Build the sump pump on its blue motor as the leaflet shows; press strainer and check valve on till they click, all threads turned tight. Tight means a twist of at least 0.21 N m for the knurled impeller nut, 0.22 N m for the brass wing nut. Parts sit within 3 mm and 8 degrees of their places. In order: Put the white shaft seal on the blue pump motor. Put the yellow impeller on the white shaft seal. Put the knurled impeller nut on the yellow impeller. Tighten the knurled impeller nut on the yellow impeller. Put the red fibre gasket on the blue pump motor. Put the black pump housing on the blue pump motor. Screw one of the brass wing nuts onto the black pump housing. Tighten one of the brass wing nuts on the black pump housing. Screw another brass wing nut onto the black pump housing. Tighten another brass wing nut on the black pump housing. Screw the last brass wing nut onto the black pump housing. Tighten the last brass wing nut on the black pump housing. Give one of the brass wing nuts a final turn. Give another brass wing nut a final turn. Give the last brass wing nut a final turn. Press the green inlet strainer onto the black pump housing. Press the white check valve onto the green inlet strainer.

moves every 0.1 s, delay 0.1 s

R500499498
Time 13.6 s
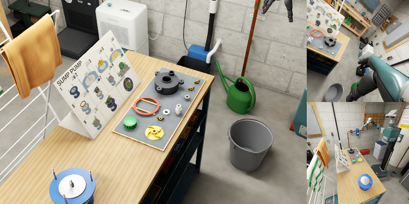C544 R627696589500600500421500561096t515488623i521606624m504606625r487607622l472604602e718686560

B501503501
B503509503
B507519505
B511530508
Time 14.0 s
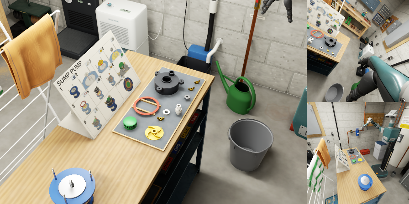C544 R626696588500600500421500561096t515488623i521606624m504606625r487607622l472604602e716686559

B515540511
B518548514
R498500499 B520555516
B522561518
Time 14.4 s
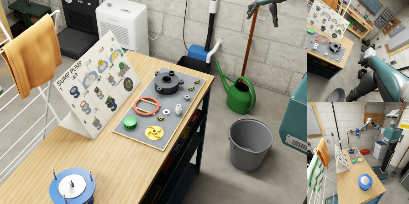C544 R606695577500600500419500558096t515488623i521606624m504606625r487607622l472604602e700686553

B522567519
B523569520
B525569520
B525568520
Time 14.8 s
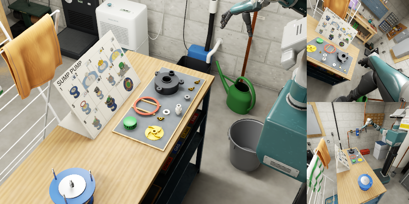C544 R576696560501600500416501554096t515488623i521606624m504606625r487607622l472604602e672686541

B525567519
B523565519
B522561518
B520555516
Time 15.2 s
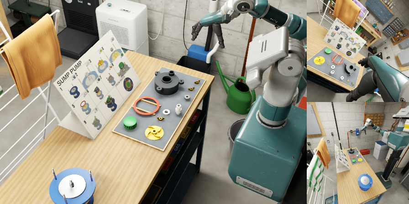C544 R544696538501600500413500549096t515488623i521606624m504606625r487607622l472604602e637686523

B518548514
B515540512
B512531509
B508521506
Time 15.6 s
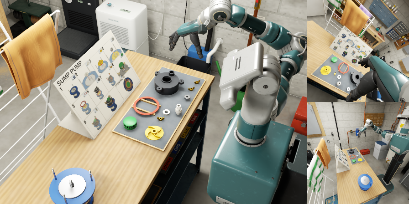C544 R527696526501600500411501546096t515488623i521606624m504606625r487607622l472604602e623686514

B504511503
hold
hold
hold
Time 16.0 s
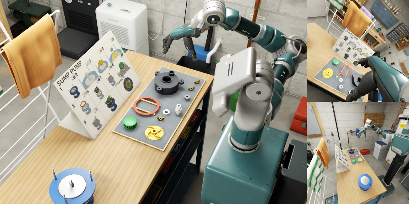C544 R523696523501600500411500545096t515488623i521606624m504606625r487607622l472604602e617685510

hold
hold
hold
hold
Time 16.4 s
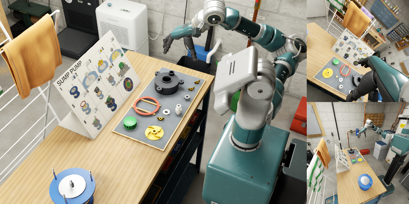C544 R523696523501600500411500545096t515488623i521606624m504606625r487607622l472604602e617686511

hold
hold
Rm500498500
R500499498i498500500m500481499r500489501l500498501
Ri496500500m500456485r500458494l502476507
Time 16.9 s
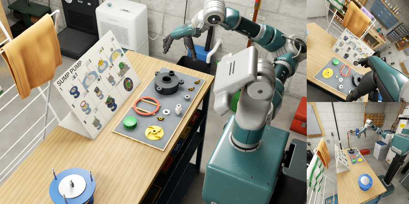C544 R523696523500600500411500545096t515488623i521606624m504606625r487607622l472604602e617686511

Ri495500500m502445462r502437467l506446496
Rm502460457r503451448l507440468
Ri498500500m502484470l505463455
Rm501496488l501490465
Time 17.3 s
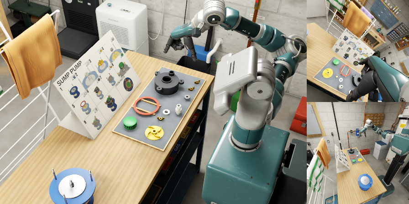C544 R523696523500600500411500545073t515488623i516604624m505547590r489543590l477549597e617686511

Rm500499494l500500486
Rm500500495r500500495l500501494
R500500498
R499501495498500501500
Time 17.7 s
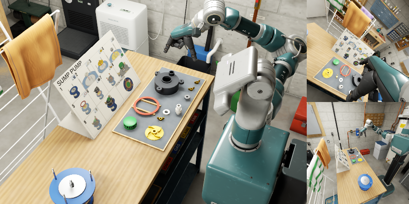C544 R523696523500600500411500545072t515488623i515605624m506543576r490540569l478538562e617686511

R497502491495500502500
R494502486491500503500
R492503482487500504500e506493495
R490503478482500506500e508492494
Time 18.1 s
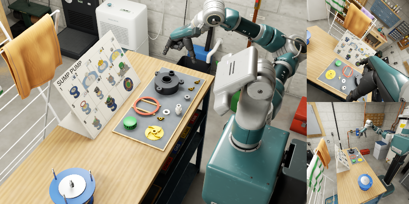C544 R522697520498600494411501545072t515488623i515606624m506544574r490540566l479539560e617686511

R489501474479501507500e509490493
R487498471476503508500e506490494
R485494470473505508500e507485493
R483491470470506508500e505485494
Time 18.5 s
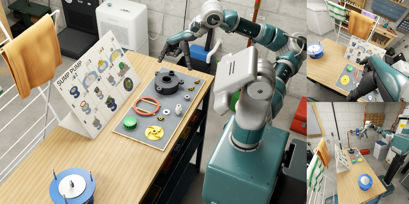C544 R516697507488592463411508546072t515488623i515606624m506544574r490540566l479539560e620681509

R482486472468508507500e504482494
R480483474466510507500e503480494
R478480479465512506500e501479495
R477478484465513505500e498479496
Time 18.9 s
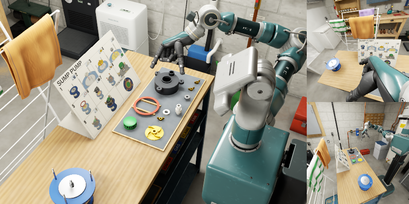C544 R509692497477570432415519549072t515488623i515606624m506544574r490540566l479539560e621675507

R476478491466515503500e496479497
R475479496467515502500e494479498
R476481500469515501500e493481499
R477485504471515500500e492484500
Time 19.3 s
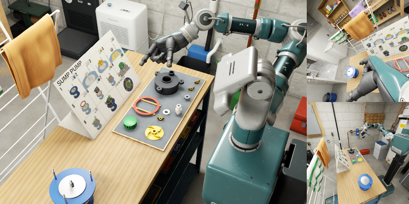C544 R498681492457527414425543551072t515488623i515606624m506544574r490540566l479539560e618665506

R478488506474515500500e492486500
R480492507477513499500e491488501
R484495507481511499500e492491501
R487497507485509499500e494494501
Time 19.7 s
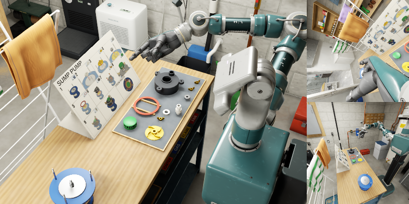C544 R489676494442501418434559547072t515488623i515606624m506544574r490540566l479539560e615660506

R491498505489507499500e496496501
R495499502494504499500
hold
R500499498
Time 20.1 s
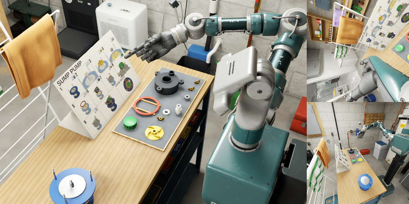C544 R485675497434489425440568543072t515488623i515606624m506544574r490540566l479539560e612658507

R500499498500500500500
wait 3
R501499498
R501499497
hold
R501499497
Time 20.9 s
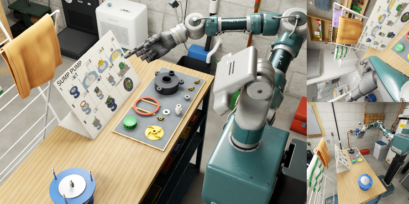C544 R485674497434489426440568542072t515488623i515606624m506544574r490540566l479539560e612658507

hold
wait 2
R500499498
R499498499499501500500
R498496501496503500500
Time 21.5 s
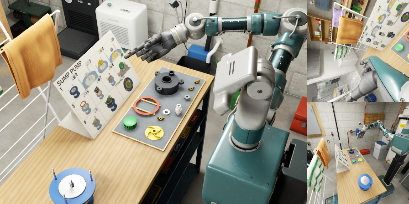C544 R485674497434488426441568542072t515488623i515606624m506544574r490540566l479539560e612657506

R497494503493504501500
R497492505490506501500
R496490508486508502500
R495488511483509502500e502512504
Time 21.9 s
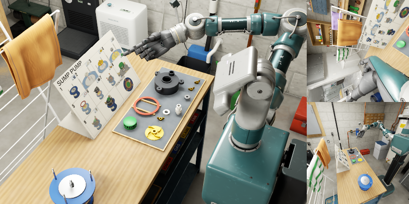C544 R483672499429481432443572539072t515488623i515606624m506544574r490540566l479539560e612658507

R494486514479510502500e501514505
R494485517476512503500e501512504
R495484519473513503500e502510503
R496484521469513504500e500514505
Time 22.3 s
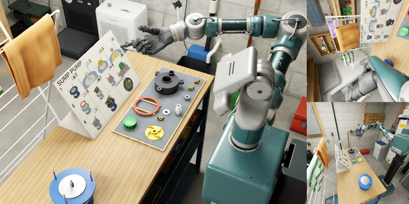C544 R480665508421458456445581521072t515488623i515606624m506544574r490540566l479539560e613662508

R497485525465513505500e501515505
R498488528462514505500e500516505
R499490529460514506500
R500492529457513507500
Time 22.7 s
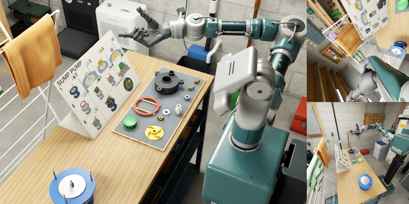C544 R479659519419443492443582494072t515488623i515606624m506544574r490540566l479539560e613666510

R501495530454513508500
R503499531451512509500
R504504529449512510500e497519506
R504508527448511512500e497519506
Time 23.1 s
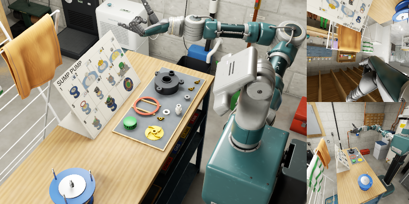C544 R480659536429450550429554454072t515488623i515606624m506544574r490540566l479539560e612675513

R504512524446511513500e495518506
R504517521445510514500e493519506
R503521516444510514500e493519506
R502526512444511515500
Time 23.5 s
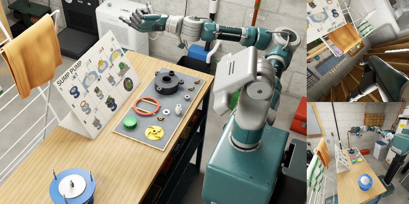C544 R482666545443485581418507443072t515488623i515606624m506544574r490540566l479539560e610680514

R501530508445512515500
R500534504446512514500
R499539501447513513500
R498547498448515511500
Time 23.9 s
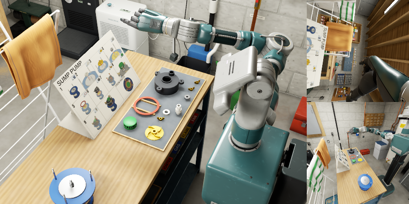C544 R482680549454539580414457472072t515488623i515606624m506544574r490540566l479539560e606687517

R498558497450518508500e489514505
R500566496454519504500e491509504
R504568497462519500500e493505503
R508566497470518497500e495504503
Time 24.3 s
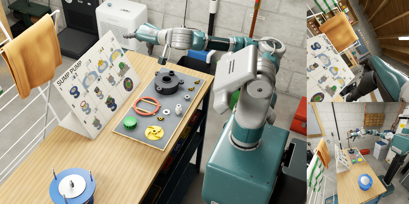C544 R483709548467583545419450532072t515488623i515606624m506544574r490540566l479539560e601693519

R511562497477517495500e495503503
R513558496480516495500e495502502
R514554496483516495500e495502502
R516550496485516495500e495501502
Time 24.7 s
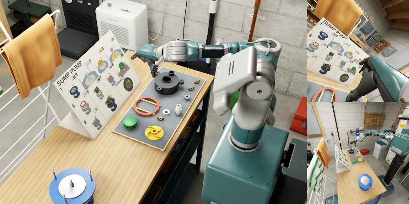C544 R487731547479594526426467559072t515488623i515606624m506544574r490540566l479539560e599694519

R517546496487516494500e495502502
R518541496488515495500e497502501
R518537496490514495500e496500502
R518532496492513495500
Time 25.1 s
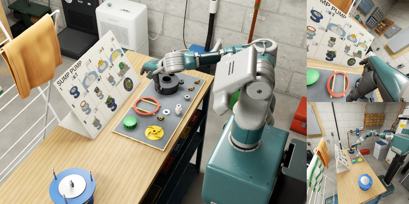C544 R495751545491599510441487580072t515488623i515606624m506544574r490540566l479539560e597695520

R516528496494512496500
R515525496495511496500
R514520497496510497500e498500501
R513516497497508497500e497498501
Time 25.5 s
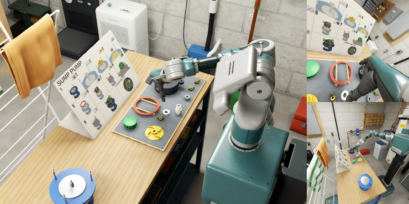C544 R501761544496600503453495588072t515488623i515606624m506544574r490540566l479539560e596696520

R510512498498507498500e498498501
R508510498498505498500e497499501
R505506498499503499500e499500500
R503502499
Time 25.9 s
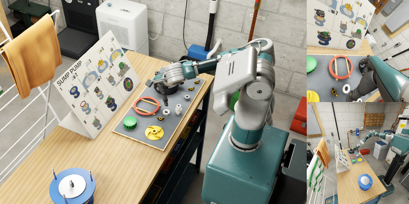C544 R505766544500600500461500592072t515488623i515606624m506544574r490540566l479539560e595695520

R502500499500501499500
R501499499
R500499498500500500500
hold
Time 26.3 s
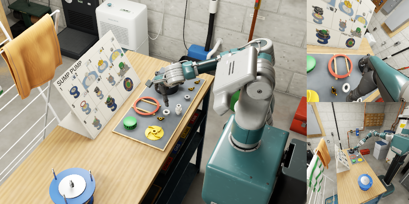C544 R505767544500600500462500592072t515488623i515606624m506544574r490540566l479539560e595695520

Rt500502500i500499500
Rt500507502i500493502
R501500498t500512501i500488501
R502501497t500515501i500485501
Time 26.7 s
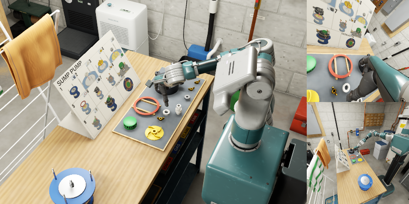C544 R505767544500600500461500592065t515492624i515601625m506544574r490540566l479539560e595695520

R504502496i500488500
R505502496t500510500i500488500
R505502496t500511500i500488500
R505503495t500511500i500495500
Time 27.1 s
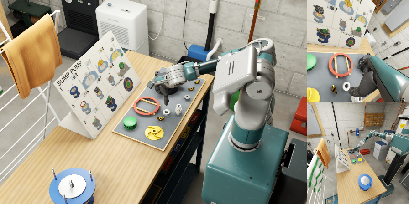C544 R507768543500600500461500592038t515510625i515581626m506544574r490540566l479539560e596695520

R506503494t500503500i500495500
R506503495t500502500
R506503496t500502500
R505503495t500501500i500497500
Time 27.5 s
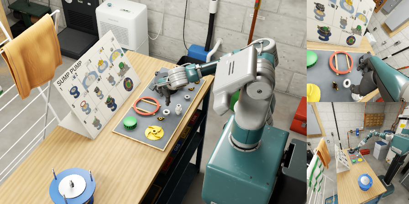C544 R509769541500600500461500592030t515515625i515576626m506544574r490540566l479539560e598695520

R505503495t501513498i501487498m500500498r500501498l500500498
R505504495t500502500i499500500m500499500r500501500l501500500
R505506496i499504500m500500501
R504512496r500500501l500500501
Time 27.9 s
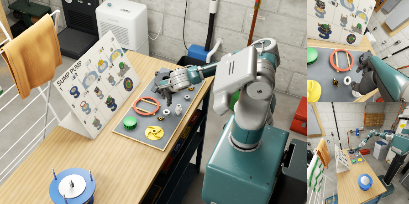C544 R511771540500600500461500592021t516521624i515572625m506543573r490541566l479539559e599695519

R503517496
R502521497t500499500
R501522498
R501519499
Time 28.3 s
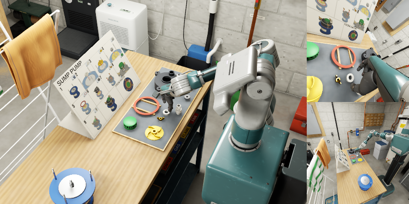C544 R512778539500600500461500592027t515518625i515576625m506544574r490541566l479539560e598696520

R501513499
R500506499501500501500
hold
hold
